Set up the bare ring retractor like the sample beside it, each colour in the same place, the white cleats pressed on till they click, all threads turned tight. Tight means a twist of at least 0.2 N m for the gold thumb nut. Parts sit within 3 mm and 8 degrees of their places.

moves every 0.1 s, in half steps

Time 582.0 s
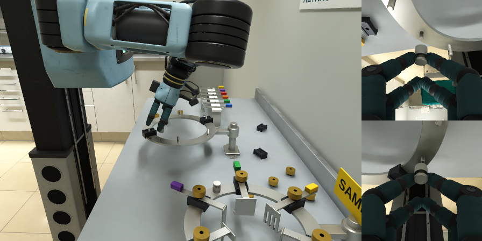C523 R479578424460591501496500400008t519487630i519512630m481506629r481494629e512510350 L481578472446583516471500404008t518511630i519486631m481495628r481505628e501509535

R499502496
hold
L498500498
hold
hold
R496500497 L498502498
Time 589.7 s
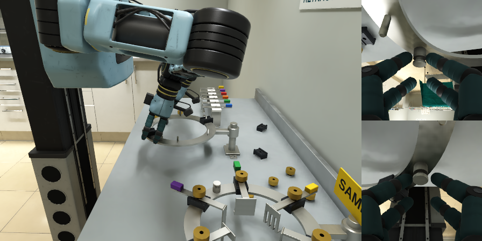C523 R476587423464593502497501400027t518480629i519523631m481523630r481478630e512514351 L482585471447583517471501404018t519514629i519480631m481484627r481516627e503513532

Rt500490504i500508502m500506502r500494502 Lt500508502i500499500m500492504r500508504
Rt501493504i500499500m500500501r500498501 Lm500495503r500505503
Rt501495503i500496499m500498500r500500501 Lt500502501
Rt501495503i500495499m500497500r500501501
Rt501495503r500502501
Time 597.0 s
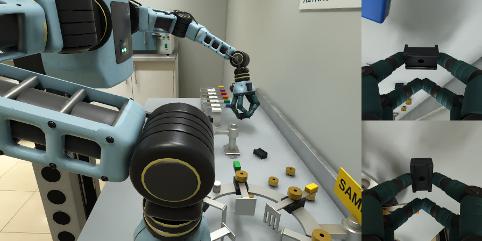C523 R495580306494599516408501462019t518483630i519518631m481505626r481495626e425508306 L562595486511593466596499529034t518524630i519474631m481495624r481505624e497512539

R528392591500400500500e532498490 L367438485498618502500
R532420618500392502500e555500483 L365440485500624502500
R534442634500388502500e577498481 L363442483500628502500
R530462644500384502500e598494481 L361446481500630502500
R526474649502382500500 L362452479500630502500
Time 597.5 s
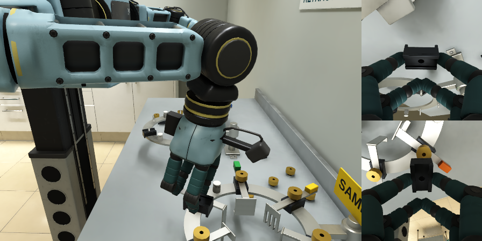C523 R502566332484599505465499406019t518483630i519518631m481505626r481495626e436507303 L532582482479594471580499440034t518524630i519474631m481495624r481505624e489508546

R519486652502380500500 L358458476500624502500e497484504
R513494653502380500500 L356464474500618502500e504484499
R503500654502380500500 L355472470500608502500e509488493
R495506655502382500500 L361482470500594502500e516494490
R487514654502386500500 L384494476500570502500
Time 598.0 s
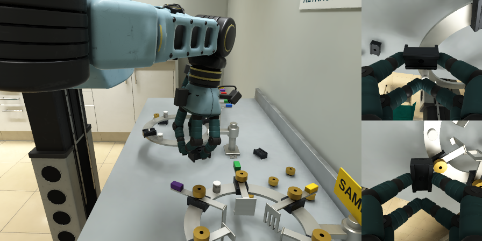C523 R504565364486598490551499414019t518483630i519518631m481505626r481495626e466505305 L502576476466594496511500401034t518524630i519474631m481495624r481505624e489505546

R481520653502390502500 L414502482499546504500
R475526652504394503500 L449504491499524504500
R471530651504400503500e647510619
R467532649504410501500e630516637
R468532639502420500500e609516642 L496498499t500474490i500541479
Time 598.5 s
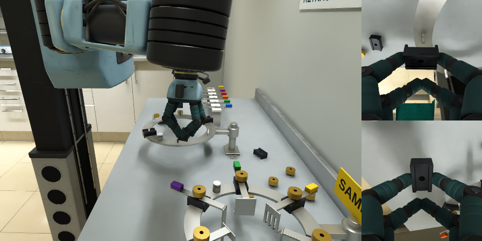C523 R499572396495598482596500473019t518483630i519518631m481505626r481495626e500506328 L493577475464593501496500400034t518524630i519474631m481495624r481505624e491506544

R472532615504440501500
R478528584504460501500
R485520548504478501500
hold
hold
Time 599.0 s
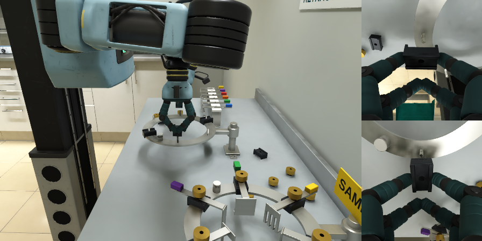C523 R496576410499598482600500496019t518483630i519518631m481505626r481495626e511510346 L493577475464593501496500400034t518524630i519474631m481495624r481505624e491506544

hold
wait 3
R498500498 L498500498
L497500495
hold
hold
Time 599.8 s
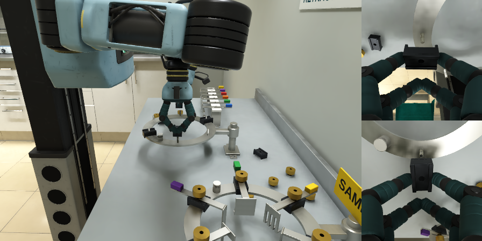C523 R496576410499598483600500496019t518483630i519518631m481505626r481495626e511510346 L493577474464593501497500400034t518524630i519474631m481495624r481505624e491506544

hold
L498498500
R498502502500500498500
R497504504t501524489i499462476
R497506508500502498500
R497506508500502498500
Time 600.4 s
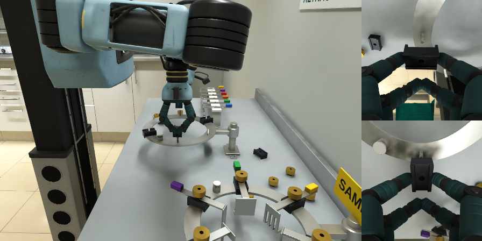C523 R496577411500598483600499496019t519483630i519518631m481505626r481495626e511510347 L493577474464593501497500400034t518524630i519474631m481495624r481505624e491506544

R497506508 L500502498
R497504508500500498500 L500506498502500500500
R497504508501500496500 L501508496
R497506510 L501508496502502500500
R497506510 L503508496502502500500
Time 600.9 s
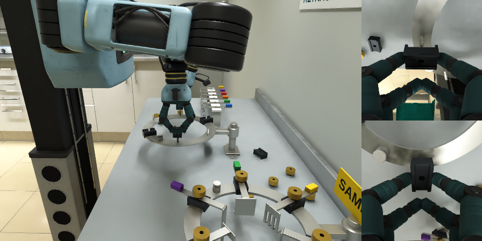C523 R496579413502598482600498496019t519483630i519518631m481505626r481495626e512511350 L494579474463593502496501400034t518524630i519474631m481495624r481505624e493506543

R497506508500500498500 L502510498
R497508504 L500510498502500500500
R498510502 L498510498
R498510500 L498510498
R498512500 L498512500
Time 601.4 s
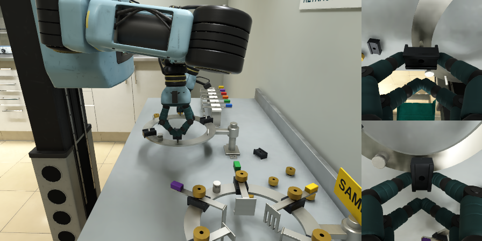C523 R496581414502598482600497496019t519483630i519518631m481505626r481495626e512512351 L494581474463593503496501400034t518524630i519474631m481495624r481505624e494507542

R498512498 L498512500
R498512498 L498512500
R498512498 L498512498
R498512500 L498512498
R498512500 L498512498
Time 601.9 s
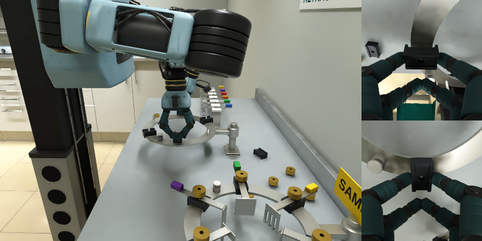C523 R496584414502598482600497496019t519483630i519518631m481505626r481495626e512514352 L494584474463593503496501400034t518524630i519474631m481495624r481505624e494508542

R498512498 L498512498
R498512498 L498512500
R498512498 L498512500
R498512500 L498512500
R498512500 L498510498
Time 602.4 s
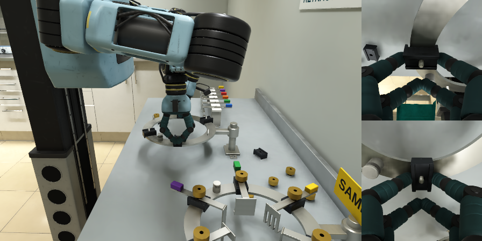C523 R496587414502598482600497496019t519483630i519518631m481505626r481495626e512515352 L494587474463593503496501400034t518524630i519474631m481495624r481505624e495510541

Rt499524489i501461475 L498506498
hold
hold
Rt500518493i501469484m500483490r500517490 L498500500t500480494i500533486m500513493r500487493
R498500498t500506498i500489496m500494497r500506497 L498498500t500493499i500512497m500504498r500496498
R498498498t500499500i500501500m500501500r500499500 L498496500t500501500i500499500m500499500r500501500
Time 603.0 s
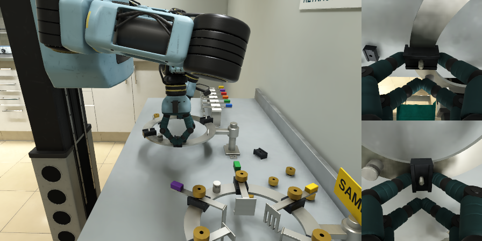C523 R496587414502598483600497496021t518482630i519519631m481505626r481494626e512515352 L494587474463593503496501400036t518525630i519473631m481494625r481506625e495510541

R498492498t500497500i500503500m500503500r500497500 L498492498t500503500i500497500m500497500r500503500
R499474496t500495500i500505500m500505500r500495500 L504476499t500505500i500495500m500496500r500504500
R504452488t500493501i500506500m500512503r500489503 L509458505t500501500i500499500m500491502r500509502
R518434458500500502500t500495501i500504500m500514504r500487504 L501444535500502502500t500498500i500501500
R533426422t500498501m500513504r500488504 L488442569499506506500t500496500i500505500m500489504r500511504
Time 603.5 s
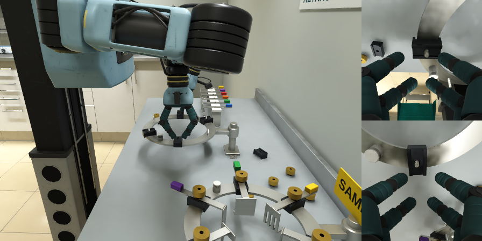C523 R498579410502598483600497496034t518474631i519525631m481518629r481482629e511511348 L495580477463593503495501400041t518527630i519470631m481486627r481515627e493508543

R545424395m500509502r500492502 L474464597501512510500i500504500m500490504r500510504
R546428387500500502500r500495501 L466496612502516514500t500499501m500491504r500509504
R540442401 L464538610504518517500m500494502r500506502
R531456424 L462570600503520519500m500496501r500504501
R519474454498500502500 L459592579504518517500e477516509
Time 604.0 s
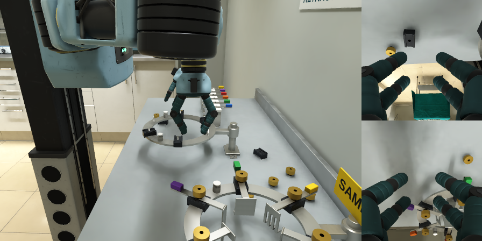C523 R507566390501599484600499496034t518475631i519525631m481524631r481476631e498503325 L488585500454588508484500401036t518526631i519474631m481475631r481525631e474508554

L453600562504516515500
Rm500501501 L456586540503512510500
L462566523
Rr500499500 L477536509502504500500
L488516502
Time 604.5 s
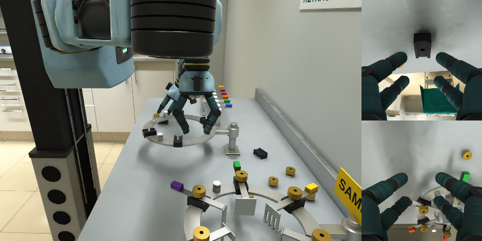C523 R508565389500598483600499496034t518475631i519525631m481525631r481476631e496502323 L481600507449585512477500403036t518526631i519474631m481475631r481525631e473512554

hold
L498500500500502500500
hold
hold
L490506499500496500500
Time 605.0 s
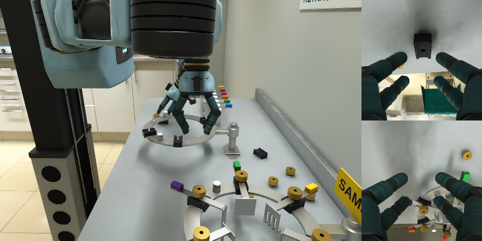C523 R508565389500598482600499496034t518475631i519525631m481525631r481475631e496502323 L481600507449585513476500403036t518526631i519474631m481475631r481525631e474512553

L484514500500492500500
L478524501500490500500
L477528503
L479526503
L484522502t500493500i500506500m500505500r500495500
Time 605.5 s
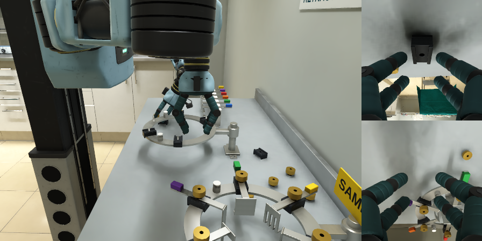C523 R508565389500598482600499496034t518475631i519525631m481525631r481475631e496502323 L476605507448585510481500402035t518525631i519474631m481475631r481525631e473513554

L488516500t500487500i500512500m500511500r500489500
L492510501i500512500m500511500r500489500
Lt500499499i500505500m500504500r500496500
Lt500501499i500500499m500504500r500496500
Lt500491497i500511496m500507498r500493498
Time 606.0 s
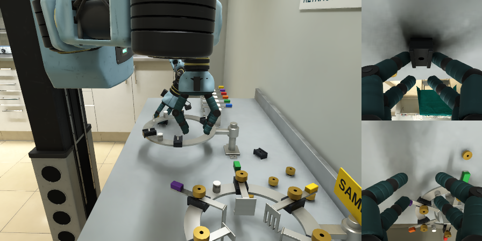C523 R508565389500598483600499496034t518475631i519525631m481525631r481475631e496502323 L475607508448585510481500402024t518519631i519479632m481485631r481515631e473514554

Lt500480493i500525489m500521490r500479490
Lt500472487i500537480m500531481r500468481
L500496498t500472486i500540476m500528481r500472481
L509482495i500541476m500524484r500476484
L518462490t500474486
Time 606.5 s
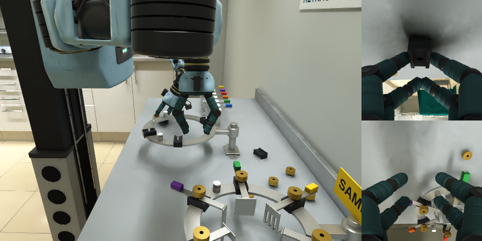C523 R508565389500598482600499496034t518475631i519525631m481525631r481475631e496502323 L476606507448585510481500402019t518515631i519480631m481495627r481505627e473514554

L530436474500506500500i500540476
L536414457500510502500
L537402437500518502500
L533398422500522500500
L521402408500526500500
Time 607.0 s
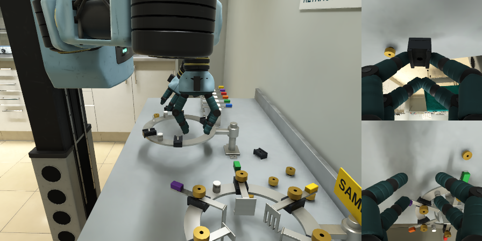C523 R508565389500598482600499496034t518475631i519525631m481525631r481475631e496502323 L484587496450585516470500405019t518515631i519480631m481495627r481505627e479511551

L506410398500526500500
L481426390500528502500
L457444387500526502500
L434466392500524502500
L423484400500520502500
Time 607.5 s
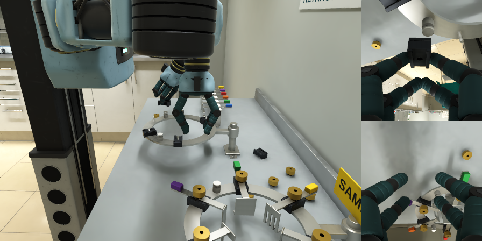C523 R508565389500598482600499496034t518475631i519525631m481525631r481475631e496502323 L478574473454585526452501412019t518515631i519480631m481495627r481505627e501509535

L430500420498514502500
L446508442498508502500
L466508467
hold
L494502497498500500500
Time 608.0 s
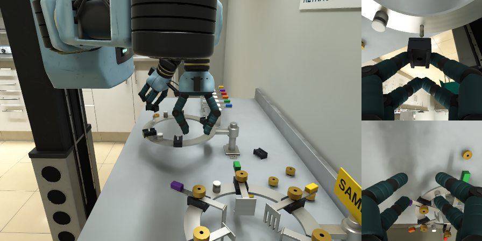C523 R508565388500598483600499496034t518475631i519525631m481525631r481475631e496502323 L470575463455585528447500415019t518515631i519480631m481495627r481505627e511513521

hold
L498500500
hold
L498504498
L498508498502500498500
L501512496502502498500
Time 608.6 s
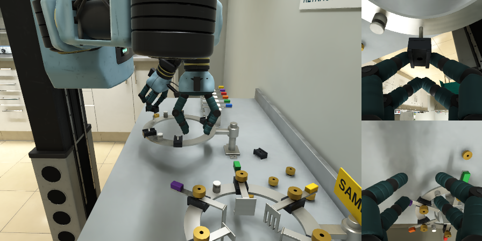C523 R508565389500598483600499496034t518475631i519525631m481525631r481475631e496502323 L470576463455585528447500415019t518515631i519480631m481495627r481505627e511513520

L501512496502502498500
L501512496502502498500
L501510496
L500512498t500475487i500541475
L500512498
